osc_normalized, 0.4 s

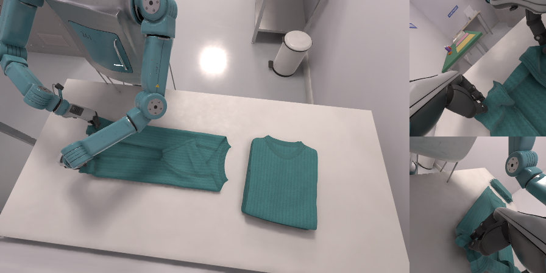R 361 -4 72, 0 1 -100, -18 98 1, 0, tips 14 33 125, 21 47 125, 2 47 125. L 547 38 73, 1 -1 -100, -28 96 -1, 0, tips 16 -34 125, 22 -50 126, 2 -48 126. Base. Camera 579 578 860, -38 -12 -92, -34 94 1

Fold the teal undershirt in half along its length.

[-0.022, 0.098, 0.092, 0.000, 0.000, 0.000, 1.00, 0.000, 0.000, 0.000, 0.000, 0.000, 0.000, 0.000, 0.000, 0.000, -0.018, 0.092, 0.086, 0.000, 0.000, 0.000, 1.00, 0.000, 0.000, 0.000, 0.000, 0.000, 0.000, 0.000, 0.000, 0.000, 0.000, 0.000, 0.000]
